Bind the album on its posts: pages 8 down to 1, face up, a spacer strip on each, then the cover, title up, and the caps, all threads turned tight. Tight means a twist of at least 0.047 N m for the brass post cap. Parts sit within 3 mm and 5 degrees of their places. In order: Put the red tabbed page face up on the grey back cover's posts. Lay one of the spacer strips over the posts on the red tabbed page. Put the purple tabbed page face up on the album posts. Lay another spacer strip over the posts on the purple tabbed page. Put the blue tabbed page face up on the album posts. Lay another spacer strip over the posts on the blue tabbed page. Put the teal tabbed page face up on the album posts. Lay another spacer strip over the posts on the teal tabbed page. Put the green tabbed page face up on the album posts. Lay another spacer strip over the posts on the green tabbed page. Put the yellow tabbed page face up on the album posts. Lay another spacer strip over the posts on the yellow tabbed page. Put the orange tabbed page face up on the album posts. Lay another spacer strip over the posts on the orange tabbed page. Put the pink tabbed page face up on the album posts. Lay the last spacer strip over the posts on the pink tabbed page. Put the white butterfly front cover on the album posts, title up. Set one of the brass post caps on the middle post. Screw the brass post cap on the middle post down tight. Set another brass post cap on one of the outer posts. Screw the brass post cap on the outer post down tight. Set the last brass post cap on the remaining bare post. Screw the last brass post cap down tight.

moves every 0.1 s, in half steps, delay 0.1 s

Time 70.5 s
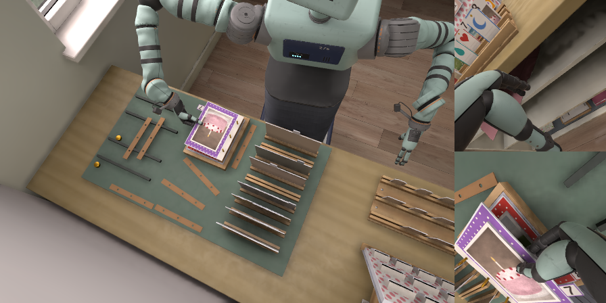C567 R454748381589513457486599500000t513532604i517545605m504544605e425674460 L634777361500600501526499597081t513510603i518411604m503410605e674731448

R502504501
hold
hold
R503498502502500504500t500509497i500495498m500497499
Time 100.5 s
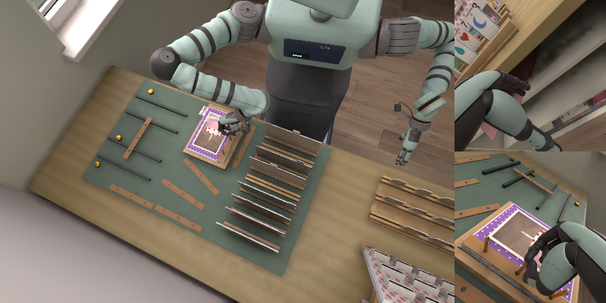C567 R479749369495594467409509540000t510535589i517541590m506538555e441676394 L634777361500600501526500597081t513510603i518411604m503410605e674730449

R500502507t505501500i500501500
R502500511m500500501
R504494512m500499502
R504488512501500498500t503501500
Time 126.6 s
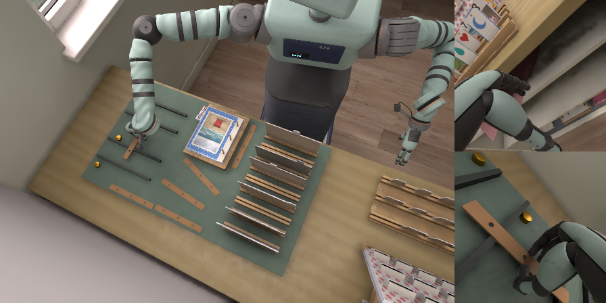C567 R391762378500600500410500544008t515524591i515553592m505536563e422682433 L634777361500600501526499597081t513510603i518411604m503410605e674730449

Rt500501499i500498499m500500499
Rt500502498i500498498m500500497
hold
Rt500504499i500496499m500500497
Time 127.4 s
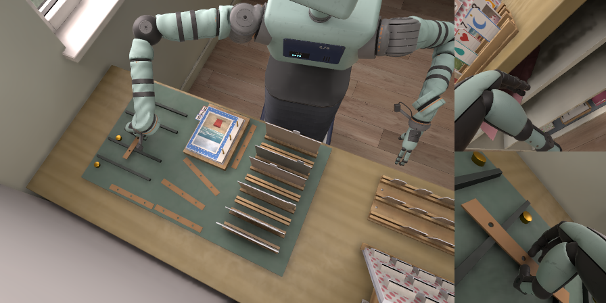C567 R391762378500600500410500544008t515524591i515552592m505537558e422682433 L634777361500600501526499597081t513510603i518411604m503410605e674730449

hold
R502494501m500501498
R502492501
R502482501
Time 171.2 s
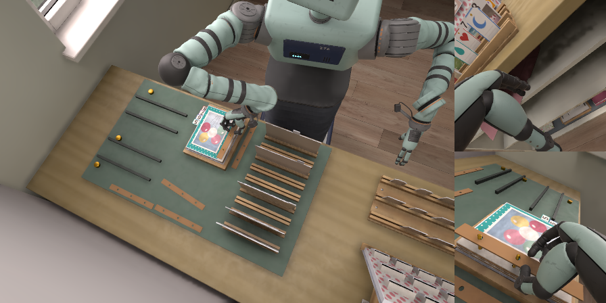C567 R482749371485590459410505544008t514524591i515552591m505537555e450673387 L634777361500600501526499597081t513510603i518411604m503410605e674730449

R501500503e504498498
hold
hold
hold
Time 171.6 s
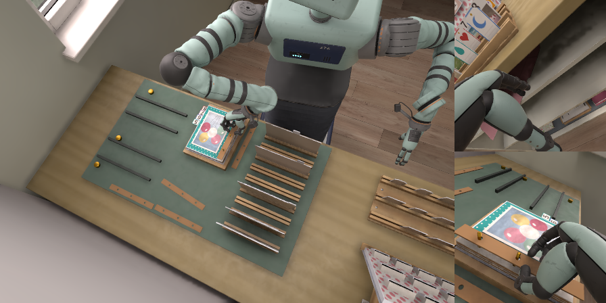C567 R482749371485590459410505544008t514524591i515552591m505537555e451672386 L634777361500600501526499597081t513510603i518411604m503410605e674730449

R499500502
R499502502
R499508502
R499514502
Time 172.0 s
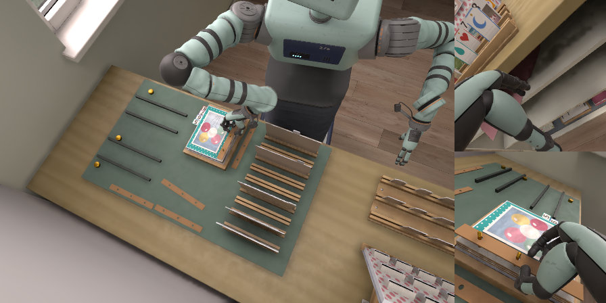C567 R482750371485590459410505544008t514524591i515552591m505537555e451672386 L634777361500600501526499597081t513510603i518411604m503410605e674730449

R499514502
R501508503
R501504503
R499500502
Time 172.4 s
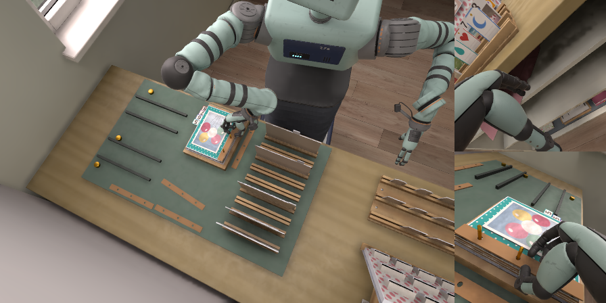C567 R482753371485590459410505544008t514524591i515552591m505537555e451675385 L634777361500600501526499597081t513510603i518411604m503410605e674730449

hold
hold
Rt500503499i500497499
Rt500501500i500499500
Rt500499500i500501500
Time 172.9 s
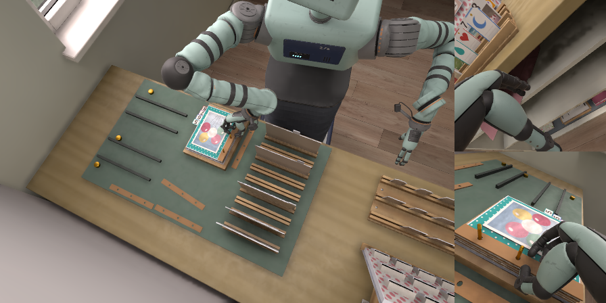C567 R482753371485590459410505544008t513524591i515552592m505537555e451675385 L634777361500600501526499597081t513510603i518411604m503410605e674730449

Rt500498500
Rt500497500i500503500
Rt500494500i499507500m500499503
Rt500497500m500500505
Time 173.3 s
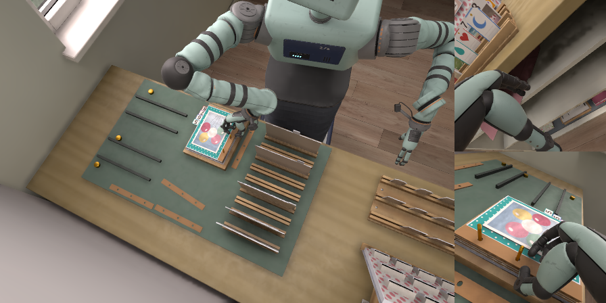C567 R482753371485590459410505544010t513522591i515553592m505537555e451675385 L634777361500600501526499597081t513510603i518411604m503410605e674730449

Rm500499506
hold
Rm500500503
hold
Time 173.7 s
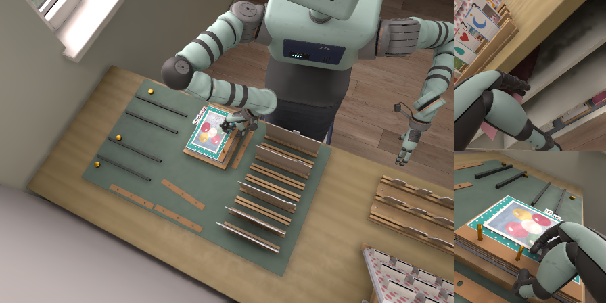C567 R482753371485590459410505544016t513519591i514559592m505536561e451675385 L634777361500600501526499597081t513510603i518411604m503410605e674730449

R499492502
R499486502
R499472502505502496500
R499460502513502494500
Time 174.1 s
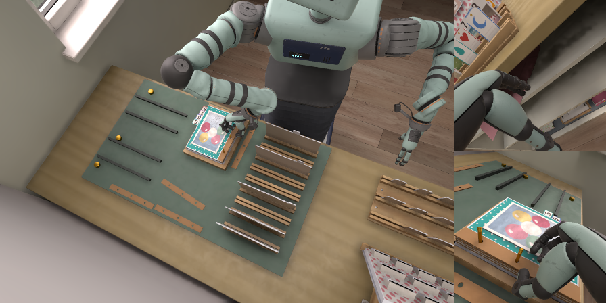C567 R482751371486590460410505544016t513519591i514559592m505537562e451674385 L634777361500600501526499597081t513510603i518411604m503410605e674730449

R498454499520500491500
R498454499521500489500
R498464499517500492500
R498476499511500493500
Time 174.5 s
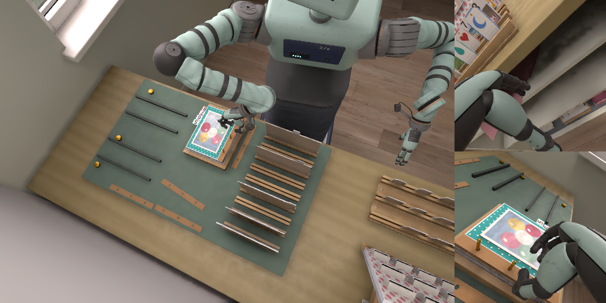C567 R482742371492596472411505545016t513519591i514559592m505537562e447667391 L634777361500600501526499597081t513510603i518411604m503410605e674730449

R499488502
hold
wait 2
Rt501498503i500504505m500500504
Rt501490510i500513512m499503519
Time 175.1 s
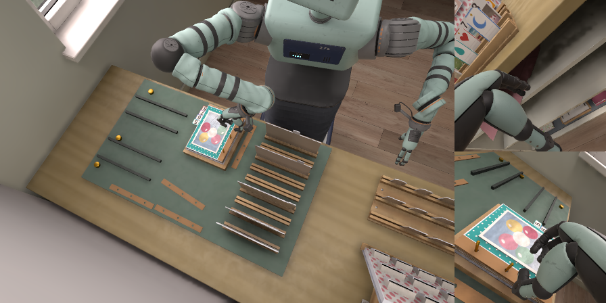C567 R482740371494597476411506545016t513519591i514559592m505537562e446665393 L634777361500600501526499597081t513510603i518411604m503410605e674730449

Rt500479513i501523512m498522536
Rt500474509i503522507m499544537
Ri502515501m499545524
Rt499490499i503507499m500533507
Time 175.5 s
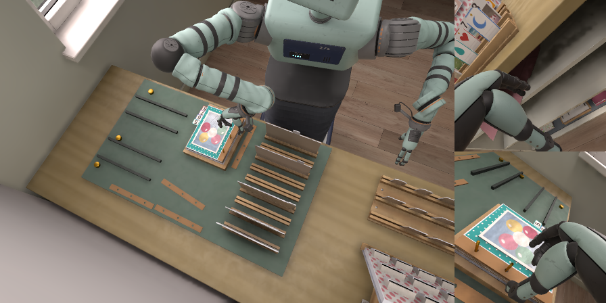C567 R482740371494597476411506545056t514500604i515582605m504555598e446665393 L634777361500600501526499597081t513510603i518411604m503410605e674730449

Rt499496499m500517500
hold
hold
hold
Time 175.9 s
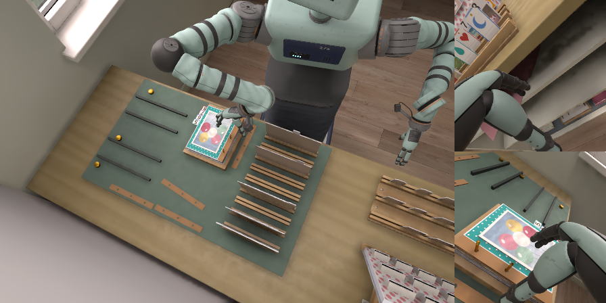C567 R482740371494597476411506545081t513490603i518589604m503589605e446665393 L634777361500600501526499597081t513510603i518411604m503410605e674730449

R506492499502496501500t500502501i500493501m500497500
R513484494502490501500t500508501i500487501m500491500
R524474489502484501500t500512501i500485501m500487500
R537464483503476502500t500512501i500487500m500488500
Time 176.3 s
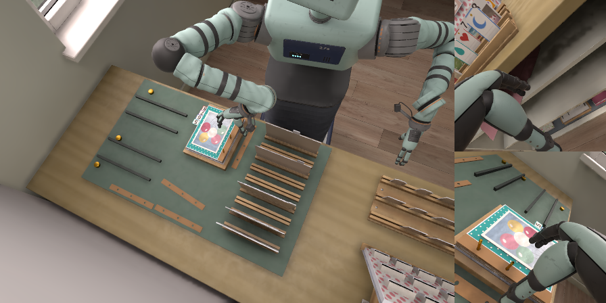C567 R484739370494597477409505542080t513491604i518582605m503586605e448664392 L634777361500600501526499597081t513510603i518411604m503410605e674730449

R547454478505468503500i500487500m500488500
R555446473505464503500t500505499i500488500m500488500
R558444472505462503500t500503498i500488500m500488500
R555448473505462503500t500507499i500495500m500488500
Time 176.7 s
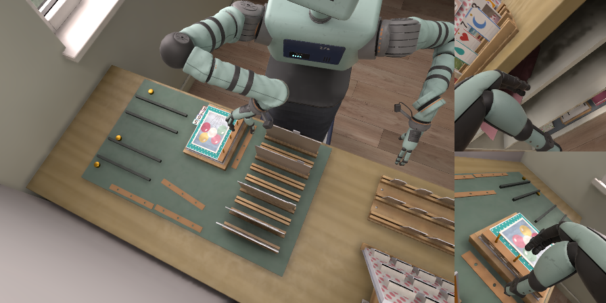C567 R494730365497598479402501521051t513504605i518565605m504571605e457656389 L634777361500600501526499597081t513510603i518411604m503410605e674730449

R550454477505462503500t500510500i500495500m500490500
R547462482505462503500t500512500m500495500
R541472491505462503500t500511500m500497500
R536482495503462502500t500502500i500498500
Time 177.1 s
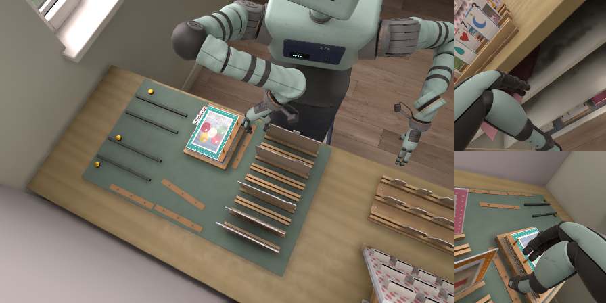C567 R506720360499599483400498492032t513513605i518558605m504558605e466648389 L634777361500600501526499597081t513510603i518411604m503410605e674730449

R534488498503462502500t500504499i500495499m500497499
R532490501505462503500t500504500i500499500m500499500
R531490500505462503500i500499500
R531490500505462503500t500501500i500502500
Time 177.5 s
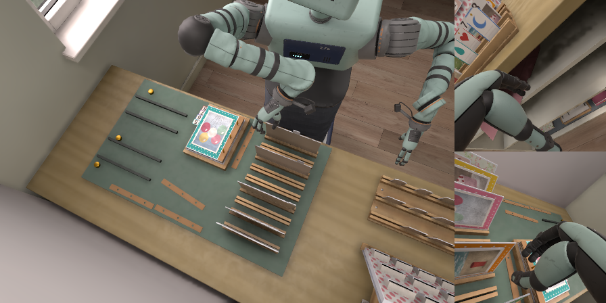C567 R514717359501599487407496463023t513520604i518554605m504556605e471644389 L634777361500600501526499597081t513510603i518411604m503410605e674730449

R532492501505462503500t500501500i500502500
R532492501505462503500
R531490500505462503500
R531490500505462503500e500504496
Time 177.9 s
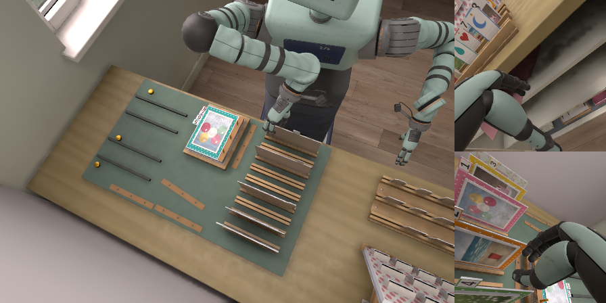C567 R521716359501600492422496438022t513522604i518556605m504556605e473643389 L634777361500600501526499597081t513510603i518411604m503410605e674730449

R532492501505462503500
R532492501506464502500
R528492501504468500500
R523492501503472502500
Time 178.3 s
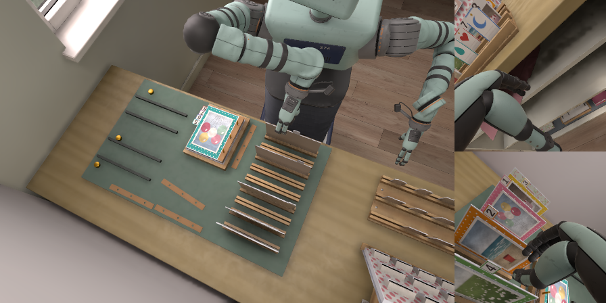C567 R529715359500600496443497418022t513522604i518557605m504556605e474643389 L634777361500600501526499597081t513510603i518411604m503410605e674730449

R515494502502480501500
R508496503500490500500
R502496501500496500500
hold
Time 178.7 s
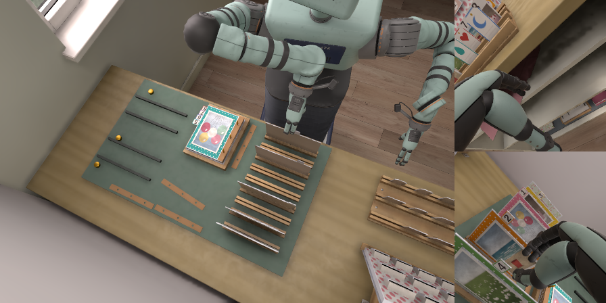C567 R532714359499600498456498410022t513522604i518557605m504556605e474643389 L634777361500600501526499597081t513510603i518411604m503410605e674730449

hold
hold
R500504504t499501500
R501514506t500505499i500498500m500499500
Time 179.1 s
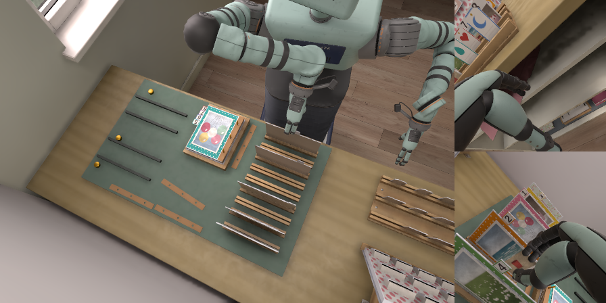C567 R533714358499600498457498410022t513522604i518557605m504556605e474643389 L634777361500600501526499597081t513510603i518411604m503410605e674730449

R503526507t500502500i500499500m500498500
R502536508t500502500m500499500
R502542508t500505499i500497499m500498499
R502542508t499500500i500501500m500499500
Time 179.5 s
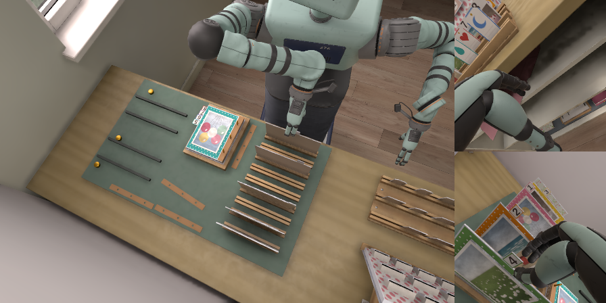C567 R533721360499600498457498410018t513525604i518555605m504555605e476645386 L634777361500600501526499597081t513510603i518411604m503410605e674730449

R500540507t500503499i500498500m500498500
R500532507t500497501i500500501m500500501
R501522506t500501500m499500500
R500512504t500498501m500501500
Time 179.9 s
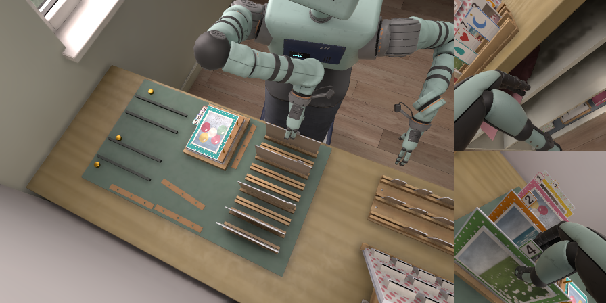C567 R534730361499600498456498410015t513526604i518554605m504554605e479650382 L634777361500600501526499597081t513510603i518411604m503410605e674730449

R498504503
hold
R499498502t500499500
hold
Rt500504500i500496500m500497500
Rt500505500i500494500m500495500
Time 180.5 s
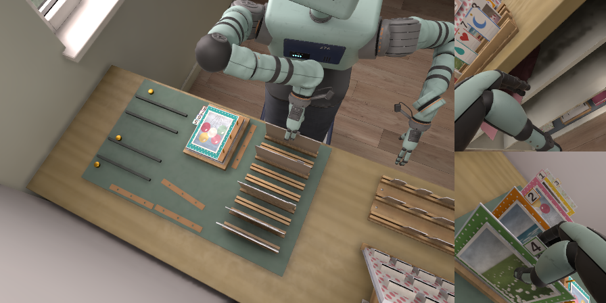C567 R534731361499600498457498410017t513525605i518554606m504554605e480651381 L634777361500600501526499597081t513510603i518411604m503410605e674730449

Rt500505500i500494500m500495500
Rt500505500i500494500m500495500
Rt500505500i500494500m500495500
Rt500505500i500494500m500495500
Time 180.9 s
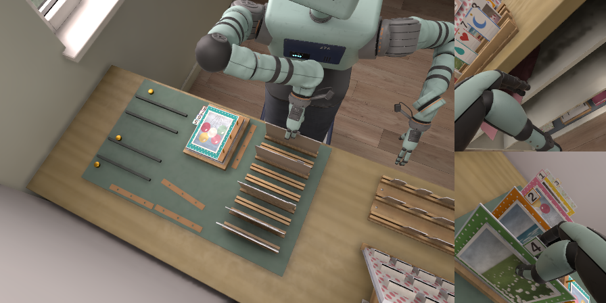C567 R534731361499600498457498410006t513530605i518548606m504549605e480651381 L634777361500600501526499597081t513510603i518411604m503410605e674730449

Rt500501500i500498499m500495500
Rt500504499i500496499m500499500
Rt501509497i500494498m500499499
Rt501514495i499491497m500498498
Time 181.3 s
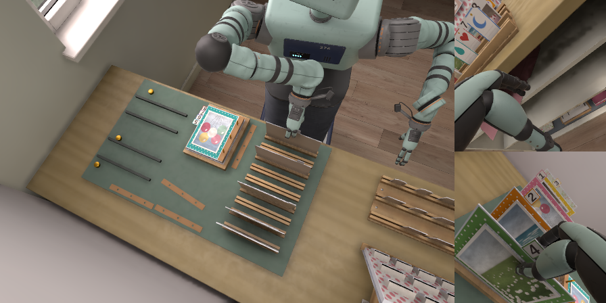C567 R534731361499600498456498410002t513530605i518545606m504545606e480651381 L634777361500600501526499597081t513510603i518411604m503410605e674730449

Rt501514495i499491496m500497498
hold
R499492502
R496484502
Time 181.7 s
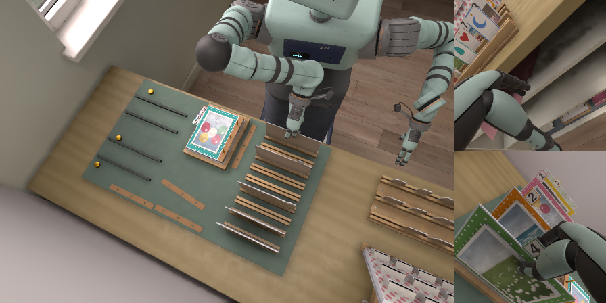C567 R534731361499600498456498410000t513532605i518545606m503546605e480651381 L634777361500600501526499597081t513510603i518411604m503410605e674730449

R492474502
R485466502503498499500
R466456505508500495500
R448450507511500493500
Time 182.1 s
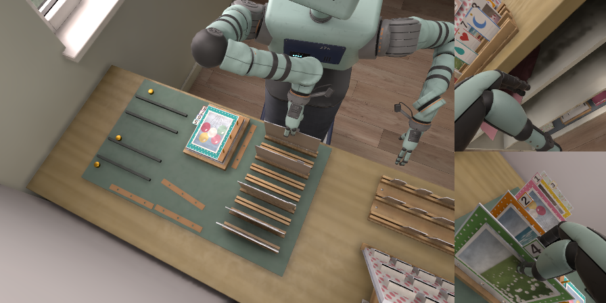C567 R532726361499600499457499410000t512532605i518545606m503546605e476649383 L634777361500600501526499597081t513510603i518411604m503410605e674730449

R427448511517500492500
R412450516520500491500
R404452517523500491500
R400454520525500490500
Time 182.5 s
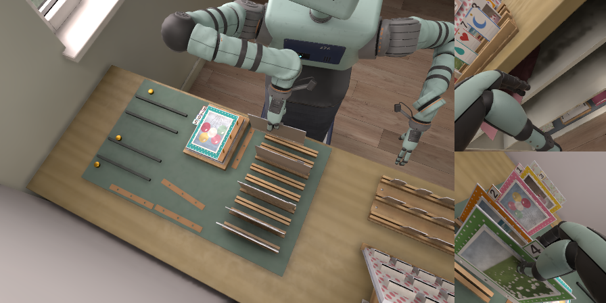C567 R518716363506599511457512410000t512532605i518545606m503546605e456647397 L634777361500600501526499597081t513510603i518411604m503410605e674730449

R403456519525502487500
R404460517523504486500
R410470519520508487500
R417478519517514485500
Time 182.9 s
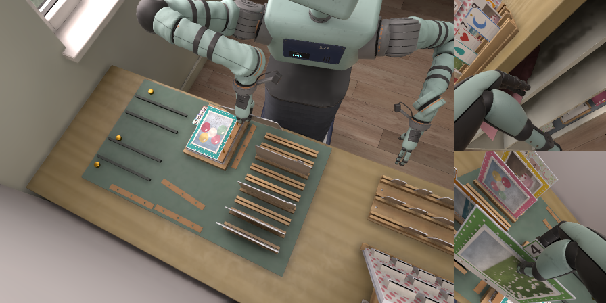C567 R497706367516595528459532415000t512532605i518545606m503546605e438651418 L634777361500600501526499597081t513510603i518411604m503410605e674730449

R426490517514520481500
R433500517511524479500t502512496m500496498
R436506519510528480500
R439508518508530479500
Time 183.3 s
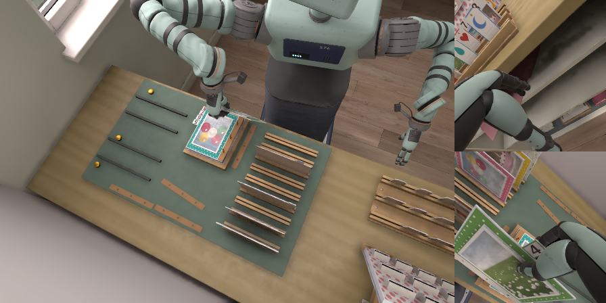C567 R480704371534588534454547425000t512532605i518545606m503546605e430658432 L634777361500600501526499597081t513510603i518411604m503410605e674730449

R440510516508530477500
R442510518509530478500
R441510519508530479500
R441510519508530479500
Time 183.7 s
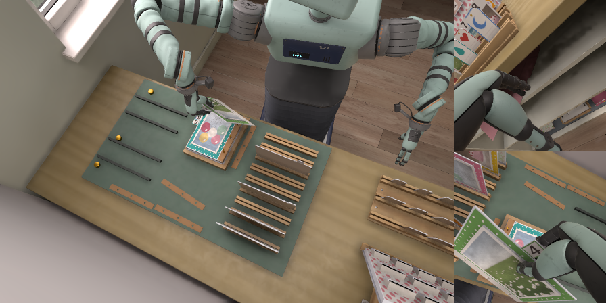C567 R468706374556577529448561440000t513532605i518545606m503546605e426665444 L634777361500600501526499597081t513510603i518411604m503410605e674730449

R441510519507530478500
R442510518507528478500
R443512519509528478500
R443512519509530478500
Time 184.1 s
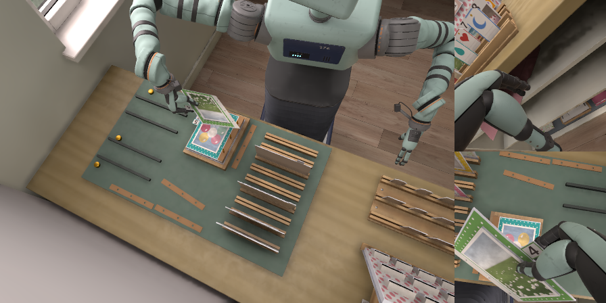C567 R455709377574565519447573456000t513532605i518545606m503546605e425669454 L634777361500600501526499597081t513510603i518411604m503410605e674730449

R443510519507530478500
R448512519507530478500
R457520520509530478500
R467528519509530478500
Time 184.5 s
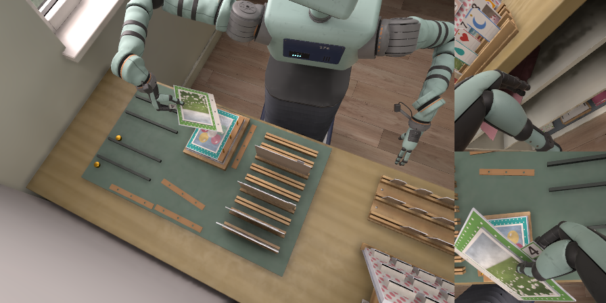C567 R443712381587549504453584473000t513532605i518545606m503546605e426672460 L634777361500600501526499597081t513510603i518411604m503410605e674730449

R482536517507530478500e502516520
R495542516507528478500
R504550517507528478500
R511556516509530478500
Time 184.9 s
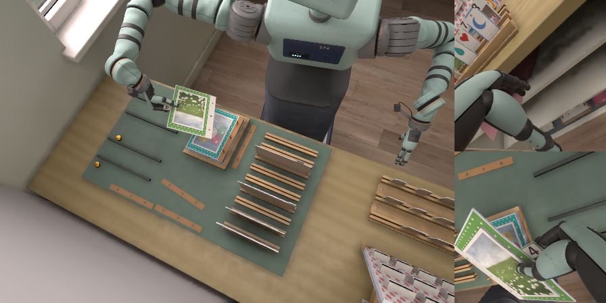C567 R438719383593533486465593488000t513532605i518545606m503546605e427674465 L634777361500600501526499597081t513510603i518411604m503410605e674730449

R512554515508530479500
R512552515506528480500
R510544514506524483500
R510534511507518485500
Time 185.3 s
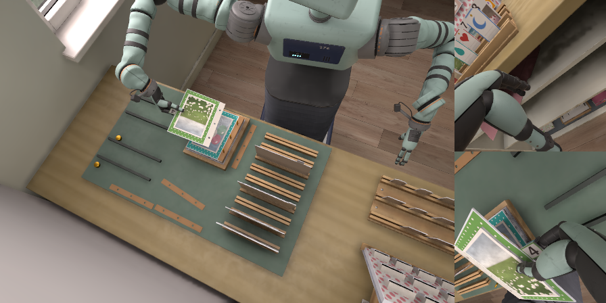C567 R440732386592519466480598500000t513532605i518545606m503546605e428676468 L634777361500600501526499597081t513510603i518411604m503410605e674730449

R507522507504512490500
R504512505500508496500
R502504504501504498500
hold
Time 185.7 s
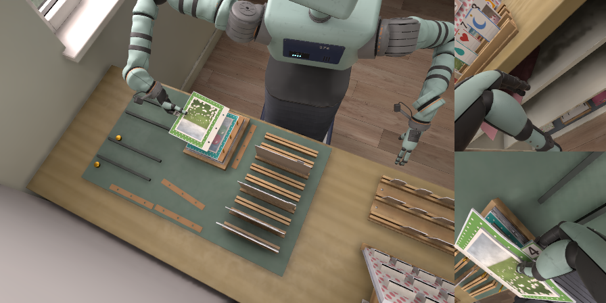C567 R441738387589513457488599504000t513532605i518545606m503546605e428676469 L634777361500600501526499597081t513510603i518411604m503410605e674730449

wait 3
R502496501
hold
hold
R508496498501500498500
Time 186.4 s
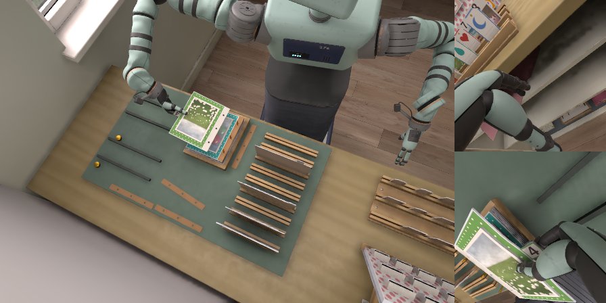C567 R441738387589513457488599505000t513532605i518545606m503546605e428676469 L634777361500600501526499597081t513510603i518411604m503410605e674730449

R518494495502500497500
R529494488505500496500
R537494483505502496500
R540496482504502498500
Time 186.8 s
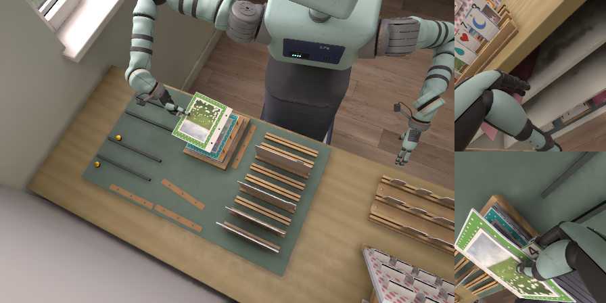C567 R445737385590512457490599507000t513532605i518545606m503546605e427676468 L634777361500600501526499597081t513510603i518411604m503410605e674730449

R536500485502500497500
R525504490501500498500
R516508493
R510508499
